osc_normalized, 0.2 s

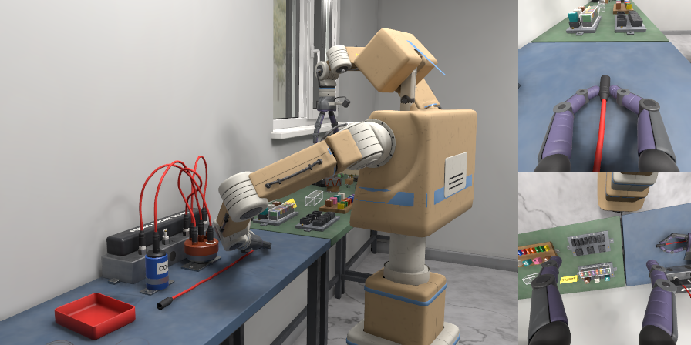R 375 -164 341, 0 0 -100, 0 100 0, 126, tips 0 -74 146, 0 74 147. L 434 145 11, 28 -88 -39, -95 -30 0, 11, tips 0 14 145, 0 -14 146. Base. Camera -464 1259 465, 62 -77 -15, -78 -63 0

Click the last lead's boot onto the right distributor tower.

[0.000, 0.000, 0.000, 0.000, 0.000, 0.000, -1.00, 0.000, 0.000, 0.000, 0.000, 0.000, 0.000, 0.000, 0.000, 0.000, 0.000, 0.000, 0.000, 1.00, 0.000, -0.038, -0.021, 0.000, 0.043, -0.032, 0.000, 0.000, 0.000]
